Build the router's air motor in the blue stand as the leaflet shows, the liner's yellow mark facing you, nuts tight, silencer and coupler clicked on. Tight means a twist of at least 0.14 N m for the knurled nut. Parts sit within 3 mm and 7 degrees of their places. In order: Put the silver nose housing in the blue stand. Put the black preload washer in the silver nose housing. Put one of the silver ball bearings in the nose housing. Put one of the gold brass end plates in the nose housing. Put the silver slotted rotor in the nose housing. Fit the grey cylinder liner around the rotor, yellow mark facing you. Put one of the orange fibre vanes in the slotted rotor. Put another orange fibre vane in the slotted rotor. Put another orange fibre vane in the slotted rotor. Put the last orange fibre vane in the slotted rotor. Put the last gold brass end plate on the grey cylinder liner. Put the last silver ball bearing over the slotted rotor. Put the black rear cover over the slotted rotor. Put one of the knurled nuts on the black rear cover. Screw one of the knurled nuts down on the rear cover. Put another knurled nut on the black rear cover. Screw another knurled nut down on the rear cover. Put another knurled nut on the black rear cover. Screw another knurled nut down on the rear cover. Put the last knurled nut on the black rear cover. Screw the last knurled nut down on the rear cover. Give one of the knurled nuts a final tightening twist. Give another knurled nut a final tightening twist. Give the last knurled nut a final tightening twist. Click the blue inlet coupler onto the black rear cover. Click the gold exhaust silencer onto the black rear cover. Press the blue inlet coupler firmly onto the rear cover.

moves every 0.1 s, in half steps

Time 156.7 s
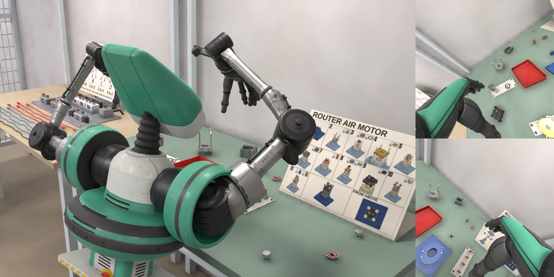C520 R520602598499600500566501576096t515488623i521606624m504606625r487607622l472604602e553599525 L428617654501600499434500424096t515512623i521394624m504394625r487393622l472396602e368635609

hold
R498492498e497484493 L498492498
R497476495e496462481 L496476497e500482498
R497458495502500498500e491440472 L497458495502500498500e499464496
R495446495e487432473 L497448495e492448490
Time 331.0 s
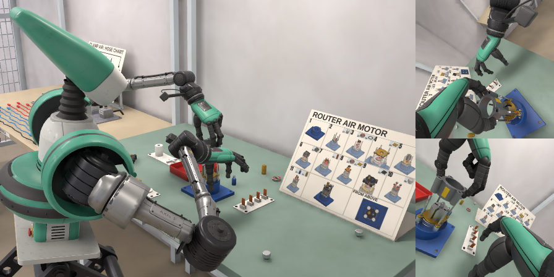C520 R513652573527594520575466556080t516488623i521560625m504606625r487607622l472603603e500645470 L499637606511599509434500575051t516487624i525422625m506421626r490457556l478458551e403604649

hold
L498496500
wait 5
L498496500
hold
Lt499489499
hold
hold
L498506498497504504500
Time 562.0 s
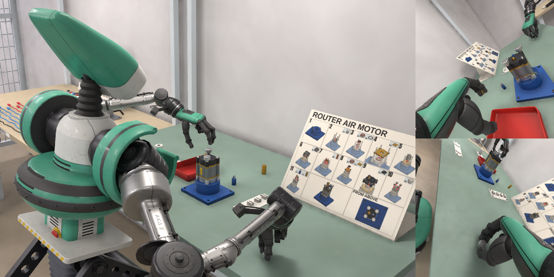C520 R539677512500600500497500600016t515530624i524561626m507562626r490540567l479539559e484635428 L493653647532594486414535538068t515495625i524412625m506412625r490460566l478461560e377622645

Rt502516495i498491497m499493497
Rr500500497l500500497
R500496500t502516495i498491497m500493497r500500497
R500486500r500500497l501501498
R500474500r500500497l501501498
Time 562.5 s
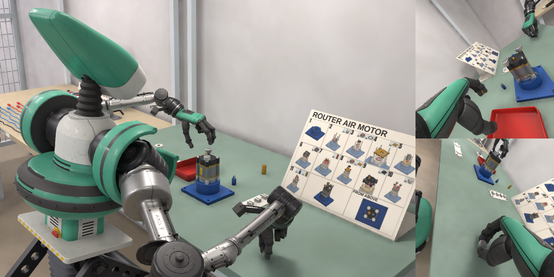C520 R539675512500600500497500600013t515532624i523560626m506561625r490540562l479540556e485635428 L493653647532594486414535538068t515495625i524412625m506412625r490460566l478461560e377622645

R500466500r500500497l500501498
R500466500
R500480500t501515495r500501497l500500498
hold
R500498500l500501498
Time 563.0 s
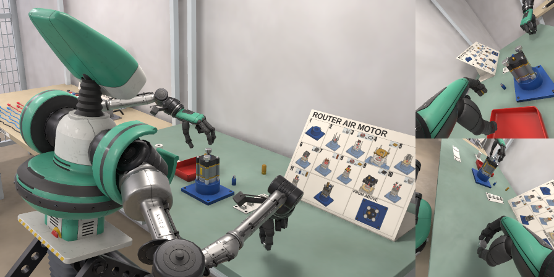C520 R539669512500600500497500600013t515532624i523560626m506561625r490541558l479541553e485633428 L493653647532594486414535538068t515495625i524412625m506412625r490460566l478461560e377622645

hold
R500496502r499501499
R496482509500502500500e507504505
R491464525500504500500e517500507
R482454553500506500500r500501499l500500499e535484509
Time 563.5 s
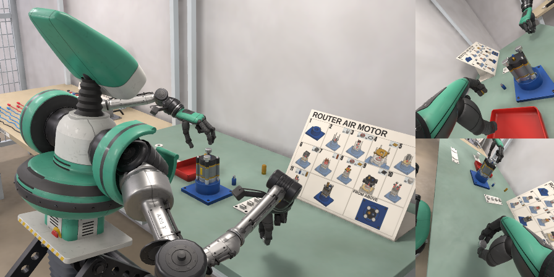C520 R538665514500600500499500600013t515532624i523560626m506561625r490542557l478542551e487634429 L493653647532594487414535538068t515495625i524412625m506412625r490460566l478461560e377622645

R474452581500510500500e554470515
R468454600500514500500e570454520
R465456607500518500500
R462456611502520500500
R462456615502522498500
